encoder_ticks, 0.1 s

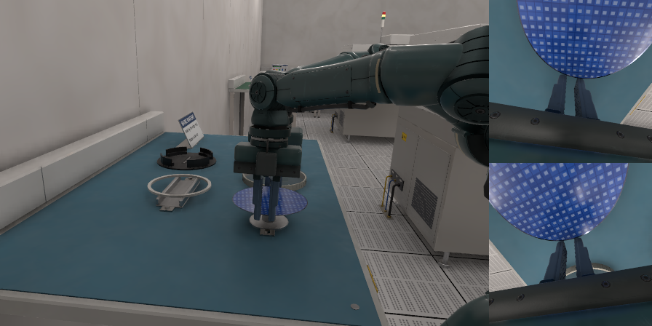R joints 117 6 -125 60 -54 83 134, 562 -76 59, 0 -9 -100, 100 -2 0, 14. L joints 118 8 -127 61 -54 82 129, 569 94 60, 1 9 -100, -100 3 -1, 14. Torso joints 252. Base. Camera 541 679 326, 11 -95 -29, -99 -12 3
3379,2116,631,2733,1429,2996,3571,14,3387,2134,609,2737,1435,2982,3516,14,252,0,0,2048

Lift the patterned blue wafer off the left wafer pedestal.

3377,2110,632,2728,1430,2997,3573,14,3387,2130,610,2735,1435,2982,3519,14,252,0,0,2048
